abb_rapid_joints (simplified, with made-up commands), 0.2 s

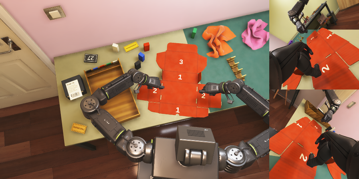R joints 67 61 -80 109 110 -51 -53, 448 -153 75, 2 13 -99, 7 99 13, 23, tips 14 15 90, 13 64 91, 5 37 62, -8 34 56, -18 33 50. L joints 77 58 -92 106 117 -49 -58, 455 140 76, 1 -14 -99, -1 99 -14, 23, tips 13 -15 91, 13 -64 91, 5 -37 62, -8 -34 55, -18 -33 50. Torso joints 638. Base. Camera 0 159 1448, 30 7 -95, 10 -99 -5
T_ROB_R: MoveAbsJ [67.4,61.2,-80.3,108.6,110.5,-51.5,-53.0], v10, fine, tool0;
T_ROB_R: g_MoveTo 23.1;
T_ROB_R: Set_thumb [13.5,14.7,90.3];
T_ROB_R: Set_index [13.4,64.1,91.1];
T_ROB_R: Set_middle [5.0,36.7,62.3];
T_ROB_R: Set_ring [-8.1,34.0,55.7];
T_ROB_R: Set_little [-18.2,33.3,50.1];
T_ROB_L: MoveAbsJ [77.0,58.1,-91.6,105.6,117.3,-48.9,-58.3], v10, fine, tool0;
T_ROB_L: g_MoveTo 22.6;
T_ROB_L: Set_thumb [13.3,-15.1,91.0];
T_ROB_L: Set_index [13.4,-64.1,91.1];
T_ROB_L: Set_middle [5.0,-36.6,62.2];
T_ROB_L: Set_ring [-8.2,-33.8,55.4];
T_ROB_L: Set_little [-18.2,-33.1,49.9];
Set_torso [638.0];
Set_base [0.0,0.0,0.0];

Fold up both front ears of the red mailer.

T_ROB_R: MoveAbsJ [62.9,69.9,-82.0,118.7,108.8,-46.5,-53.9], v300, fine, tool0;
T_ROB_R: Set_thumb [13.5,14.6,90.3];
T_ROB_R: Set_index [13.0,64.2,91.0];
T_ROB_R: Set_middle [5.0,36.6,62.4];
T_ROB_R: Set_little [-18.0,33.3,50.2];
T_ROB_L: MoveAbsJ [73.1,67.0,-93.1,116.2,114.2,-45.1,-58.5], v300, fine, tool0;
T_ROB_L: g_MoveTo 22.9;
T_ROB_L: Set_thumb [13.2,-15.2,90.2];
T_ROB_L: Set_index [13.0,-64.2,91.0];
T_ROB_L: Set_middle [5.0,-36.6,62.3];
T_ROB_L: Set_ring [-8.2,-33.8,55.5];
T_ROB_L: Set_little [-18.0,-33.1,49.9];
Set_base [-0.1,0.1,0.0];
